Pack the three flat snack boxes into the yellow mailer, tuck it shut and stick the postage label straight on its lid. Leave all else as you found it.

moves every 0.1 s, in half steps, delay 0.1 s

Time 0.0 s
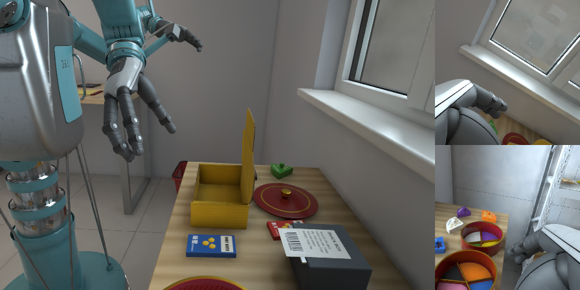C521 R477536347549586484471499404096t515488623i521606624m504606625e452448331 L473499475532536412411480460096t515512623i521394624m504394625e393521549

hold
B503495494
B509484480
B516471465
B519464457
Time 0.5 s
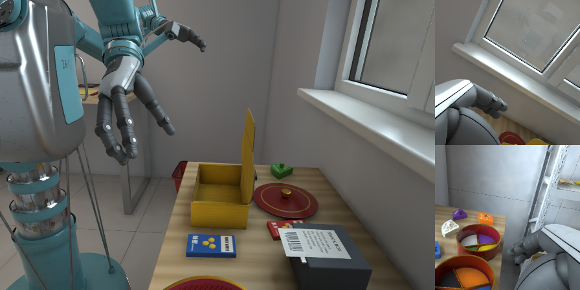C521 R477536340549585482467498406096t515488623i521606624m504606625e452448327 L478499468528535411409480463096t515512623i521394624m504394625e398520546

B518466459
B513477472
hold
hold
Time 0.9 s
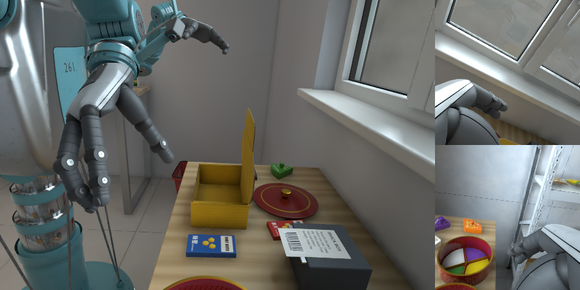C521 R478537317546586478457499409096t515488623i521606624m504606625e451448306 L493499444518536409406480473096t515512623i521394624m504394625e423521530

hold
hold
hold
hold
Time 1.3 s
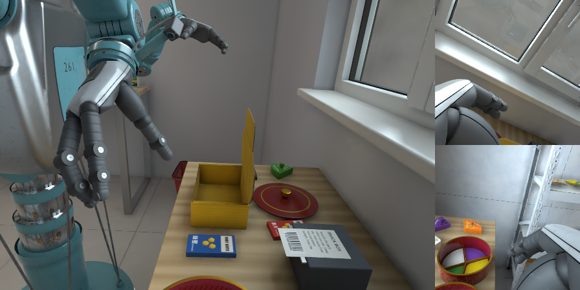C521 R477536319546586477458499409096t515488623i521606624m504606625e451448306 L492499446519536409406480473096t515512623i521394624m504394625e423520530

hold
hold
R496506499504502503500
R485514503509506506500
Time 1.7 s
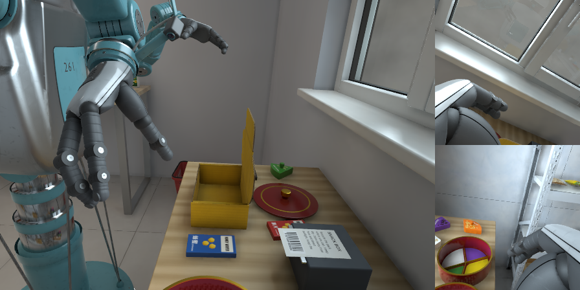C521 R477536319546586477458499409096t515488623i521606624m504606625e451448306 L492499446519536409406480473096t515512623i521394624m504394625e423521530

R472526509518510511500e490506488
R460538517529516518500e483508481
R450546529538522523500e478516467
R443550544548526525500e472524462
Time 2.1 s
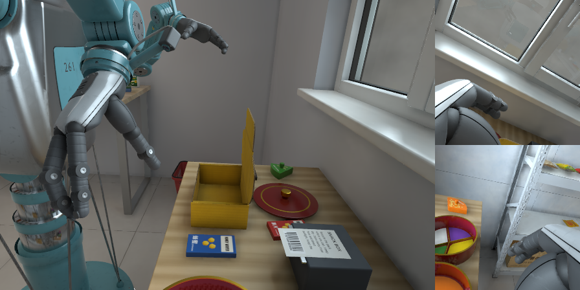C521 R470543322535593488449509415096t515488623i521606624m504606625e449450303 L492499446519536408406480473096t515512623i521394624m504394625e423521530

R439550564560530525500e466526461
R441542589571536525500e461534456
R451528611580542521500e458544454
R468510630589546516500e454552453
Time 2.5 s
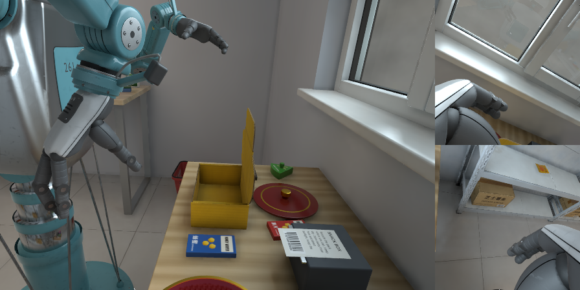C521 R457553339520595526427532439096t515488623i521606624m504606625e442456295 L492499446519536408406480473096t515512623i521394624m504394625e423521530

R494488641594554511500e453558455
R525464639596562508500e449572456
R558442625595570501500e446582460
R587428599592578499500e451588469
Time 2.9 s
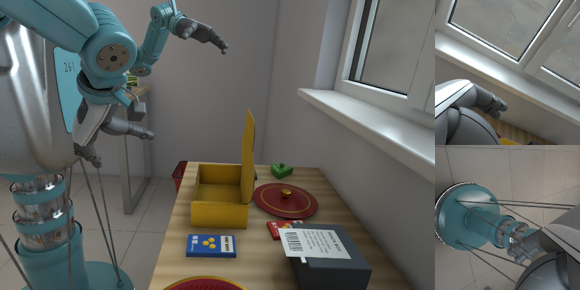C521 R459548370535562570412547503096t515488623i521606624m504606625e433467286 L492500446519536409406480473096t515512623i521394624m504394625e423521530

R612424563584586499500e458594476
R626434525573592503500e458598484
R626456489563594512500e463598493
R617488463551592520500
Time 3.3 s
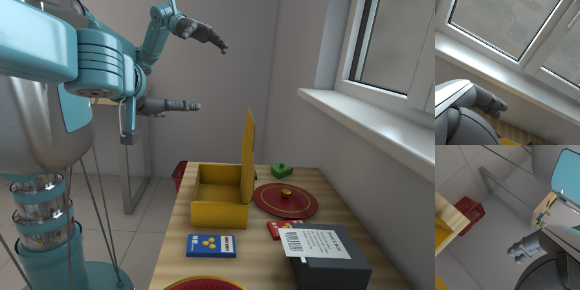C521 R484531380579524557438522576096t515488623i521606624m504606625e424486281 L492499446519536409406480473096t515512623i521394624m504394625e423520530

R597524447539588530500e473604511
R571554446532580538500e478600518
R541582455522568549500e483594525
R514596470514554555500e490586531
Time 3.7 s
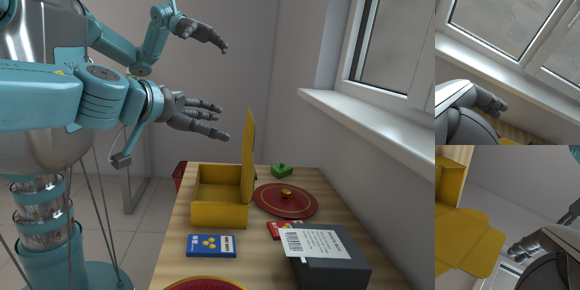C521 R503539368593536509494490599096t515488623i521606624m504606625e418506282 L492499446519536409406480473096t515512623i521394624m504394625e423521530

R486602489510540559500e494578533
R466598510506526558500e498570534
R453588524502514557500e502560535
R445574533500506553500e506552536
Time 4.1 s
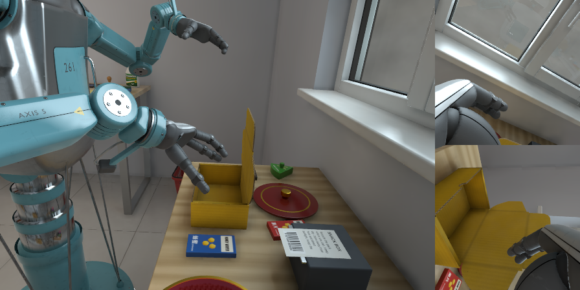C521 R498561366570571490525489596096t515488623i521606624m504606625e417523289 L492499446519536409406480473096t515512623i521394624m504394625e423521530

R442558536502500545500e504542531
R447544535501496537500e505534525
R456530530500494531500e506526521
R467520522502494523500e503518517
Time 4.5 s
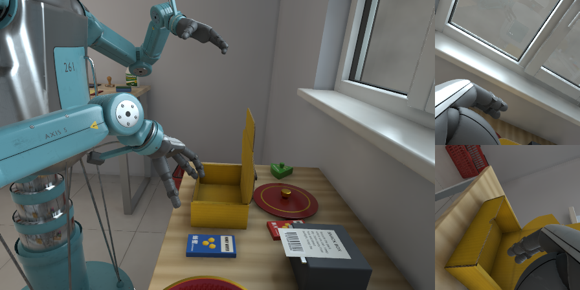C521 R486573373544589491527497596096t515488623i521606624m504606625e418533296 L492499446519536409406480473096t515512623i521394624m504394625e423521530

R479512512502496513500
hold
R498500502500500502500
hold
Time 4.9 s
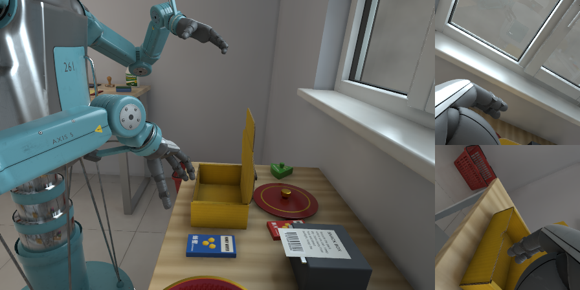C521 R482576376537593492525498597096t515488623i521606624m504606625e418535298 L492499446519536409406480473096t515512623i521394624m504394625e423521530

hold
R505500495t500501501i500499501m500498500 L504516503484510507500t500499500i500501500m500502500
R508500491500498500500t500507501i500493501m500493500 L508534503469520515500t500493501i500507501m500507500
R510502488500496500500t500511501i500488501m500488500 L509546506456524518500t500491501i500512501m500512500
